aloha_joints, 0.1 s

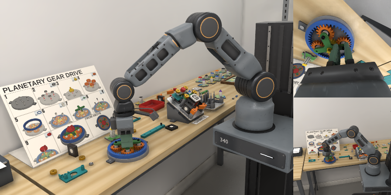R joints 23 37 90 0 53 12, 529 -194 56, 0 0 -100, 57 82 0, 15. Torso joints 475. Base. Camera 1014 541 482, -59 -75 -29, -77 64 -7
[0.395, 0.647, 1.568, 0.003, 0.927, 0.214, 0.16, 0.475, 0.000, 0.000, 0.000]

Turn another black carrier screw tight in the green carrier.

[0.399, 0.689, 1.496, -0.003, 0.956, 0.217, 0.14, 0.475, 0.000, 0.000, 0.000]
